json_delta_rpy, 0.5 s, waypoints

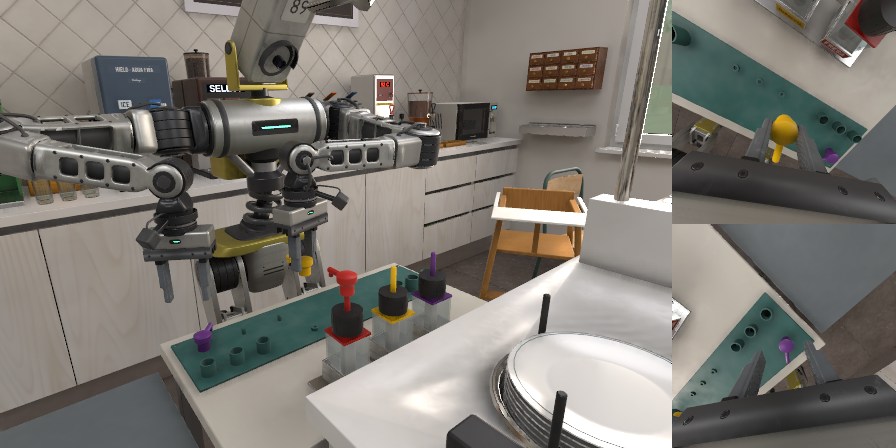R 277 -286 947, 1 0 -100, -52 -85 0, 54. L 311 -64 960, 0 0 -100, 31 -95 0, 32. Base. Camera 977 -457 1279, -78 56 -30, 59 81 -2

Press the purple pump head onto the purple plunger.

{"right": {"position": {"x": -29.4, "y": -26.9, "z": -71.1}, "rotation": {"roll": 0.2, "pitch": 0.3, "yaw": -9.2}}, "left": {"position": {"x": 120.4, "y": 51.0, "z": 54.8}, "rotation": {"roll": -0.1, "pitch": -0.2, "yaw": -10.9}, "grip": 0.21}}
